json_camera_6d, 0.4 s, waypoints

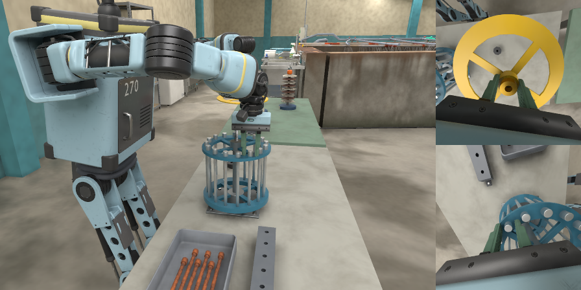R 100 20 931, 1 94 34, -98 -5 18, 28. L 108 -218 1322, 0 94 35, 51 -30 81, 37. Base. Camera 571, -1 -94 -34
{"right": {"position": [0.100, 0.020, 0.931], "rotation": [-0.189, 0.336, -0.923, -0.982, -0.054, 0.182], "gripper": 0.028}, "left": {"position": [0.108, -0.218, 1.322], "rotation": [-0.859, -0.178, 0.480, 0.512, -0.297, 0.806], "gripper": 0.037}, "base": [0.000, 0.000, 0.000]}

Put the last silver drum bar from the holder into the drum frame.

{"right": {"position": [0.098, -0.004, 0.920], "rotation": [-0.189, 0.334, -0.923, -0.982, -0.052, 0.181], "gripper": 0.028}, "left": {"position": [0.105, -0.213, 1.301], "rotation": [-0.859, -0.178, 0.480, 0.512, -0.297, 0.806], "gripper": 0.028}, "base": [0.000, 0.000, 0.000]}
